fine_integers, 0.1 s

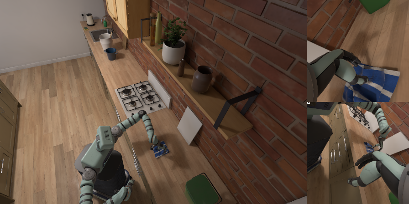R 431 -168 147, -1 0 -100, 0 100 0, 40, tips 12 13 104, 18 66 105, 3 66 106. L 566 261 57, 1 0 -100, -98 -19 -1, 41, tips 13 -12 105, 18 -66 105, 4 -66 105. Camera 697 -514 1590, -21 65 -73, 94 34 3
43128,-16789,14662,-45,-31322,-22,3983,1240,1331,10441,1780,6557,10548,335,6592,10555,56603,26137,5729,-24118,19970,-133,4134,1291,-1221,10472,1792,-6609,10538,375,-6620,10540

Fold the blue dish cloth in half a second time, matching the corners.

43128,-16772,14665,-45,-31323,-20,4022,1251,1307,10441,1776,6602,10548,339,6598,10551,55887,26636,5774,-22475,21815,-139,4255,1297,-1175,10473,1800,-6636,10540,376,-6634,10539
